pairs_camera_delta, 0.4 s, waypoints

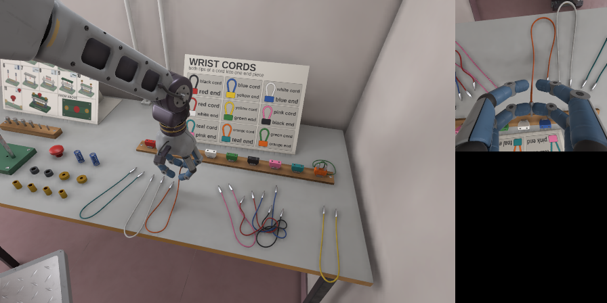R -128 53 704, -3 71 70, -96 -21 17, 9, tips 18 -10 140, 18 15 140, -18 9 131, -18 -9 131. Camera 622, 3 -74 -67

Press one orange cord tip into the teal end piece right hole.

grip=+7 thumb thumb_x=+0 thumb_y=-1 thumb_z=+1 index index_x=+0 index_y=+5 index_z=+4 middle middle_x=+0 middle_y=-27 middle_z=-22 ring ring_x=+0 ring_y=+27 ring_z=-22
